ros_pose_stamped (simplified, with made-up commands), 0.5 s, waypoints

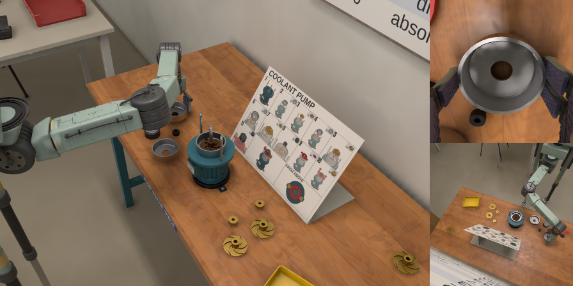R 737 286 782, -1 0 -100, 99 12 -1, 91. Base. Camera 390 -959 1809, 28 68 -68, 93 -38 0
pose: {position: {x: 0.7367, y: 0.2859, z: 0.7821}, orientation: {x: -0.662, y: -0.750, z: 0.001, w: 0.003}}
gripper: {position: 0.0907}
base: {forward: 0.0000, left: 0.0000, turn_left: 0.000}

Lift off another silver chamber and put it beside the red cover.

pose: {position: {x: 0.7367, y: 0.2859, z: 0.7701}, orientation: {x: -0.659, y: -0.752, z: 0.002, w: 0.000}}
gripper: {position: 0.1029}
base: {forward: 0.0000, left: 0.0001, turn_left: 0.000}
